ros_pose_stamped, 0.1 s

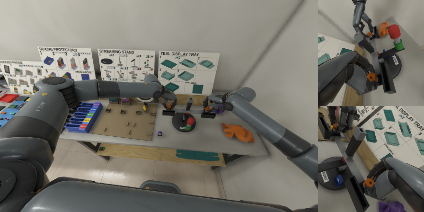R 580 -263 180, 0 0 -100, 86 51 0, 21, tips 17 29 123, 25 67 124, 6 66 124, -13 40 59. L 575 -12 177, 0 1 -100, -33 94 1, 21, tips 16 -28 123, 25 -65 125, 6 -66 124, -13 -40 60. Head 6 50. Camera 127 7 708, 64 7 -77, 10 -99 0
right_pose: {position: {x: 0.5801, y: -0.2630, z: 0.1797}, orientation: {x: 0.497, y: 0.868, z: 0.000, w: 0.002}}
right_gripper: {position: 0.0207}
right_thumb: {thumb_x: 0.0168, thumb_y: 0.0290, thumb_z: 0.1230}
right_index: {index_x: 0.0253, index_y: 0.0665, index_z: 0.1243}
right_middle: {middle_x: 0.0056, middle_y: 0.0659, middle_z: 0.1239}
right_ring: {ring_x: -0.0133, ring_y: 0.0405, ring_z: 0.0593}
left_pose: {position: {x: 0.5746, y: -0.0121, z: 0.1766}, orientation: {x: -0.169, y: 0.986, z: 0.007, w: 0.002}}
left_gripper: {position: 0.0212}
left_thumb: {thumb_x: 0.0164, thumb_y: -0.0277, thumb_z: 0.1232}
left_index: {index_x: 0.0252, index_y: -0.0652, index_z: 0.1252}
left_middle: {middle_x: 0.0056, middle_y: -0.0656, middle_z: 0.1242}
left_ring: {ring_x: -0.0132, ring_y: -0.0402, ring_z: 0.0603}
head: {pan: 0.102, tilt: 0.873}

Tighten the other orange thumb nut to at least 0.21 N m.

right_pose: {position: {x: 0.5811, y: -0.2620, z: 0.1795}, orientation: {x: 0.613, y: 0.790, z: -0.001, w: 0.002}}
right_gripper: {position: 0.0062}
right_thumb: {thumb_x: 0.0188, thumb_y: 0.0443, thumb_z: 0.1181}
right_index: {index_x: 0.0243, index_y: 0.0580, index_z: 0.1215}
right_middle: {middle_x: 0.0056, middle_y: 0.0577, middle_z: 0.1210}
right_ring: {ring_x: -0.0133, ring_y: 0.0415, ring_z: 0.0576}
left_pose: {position: {x: 0.5758, y: -0.0122, z: 0.1784}, orientation: {x: -0.013, y: 1.000, z: 0.006, w: 0.003}}
left_gripper: {position: 0.0067}
left_thumb: {thumb_x: 0.0182, thumb_y: -0.0461, thumb_z: 0.1177}
left_index: {index_x: 0.0242, index_y: -0.0543, index_z: 0.1223}
left_middle: {middle_x: 0.0056, middle_y: -0.0591, middle_z: 0.1219}
left_ring: {ring_x: -0.0132, ring_y: -0.0402, ring_z: 0.0579}
